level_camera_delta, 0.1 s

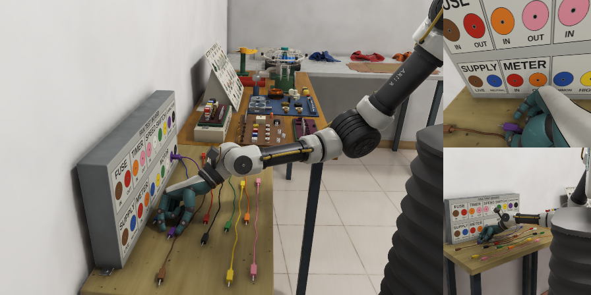R -117 523 686, -19 71 -68, -96 0 27, 12, tips 16 28 124, 15 66 125, 7 44 74, -10 40 66, -22 39 60. Base. Camera 532, 0 42 91, 100 0 0

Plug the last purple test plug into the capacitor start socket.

R500500500500500500494t499504500i500496500m500500500r500500500l500500500 B500500500
